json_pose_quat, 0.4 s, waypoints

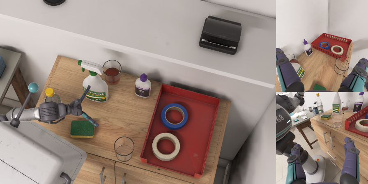R 303 -108 127, -20 93 -30, 98 17 -12, 83, tips 0 -50 96, 8 49 97, -8 49 97. L 308 303 288, 93 -19 -31, -24 -96 -14, 83, tips 0 73 79, 8 -72 81, -8 -72 81. Camera 73 -366 1791, 23 38 -89, 88 -48 2
{"right": {"position": [0.303, -0.108, 0.127], "rotation": [0.483, -0.547, -0.592, -0.341], "gripper": 0.083, "thumb": [0.000, -0.050, 0.096], "index": [0.008, 0.049, 0.097], "middle": [-0.008, 0.049, 0.097]}, "left": {"position": [0.308, 0.303, 0.288], "rotation": [0.015, 0.796, -0.138, 0.589], "gripper": 0.083, "thumb": [0.000, 0.073, 0.079], "index": [0.008, -0.072, 0.081], "middle": [-0.008, -0.072, 0.081]}}

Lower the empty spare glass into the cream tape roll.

{"right": {"position": [0.302, -0.108, 0.126]}}
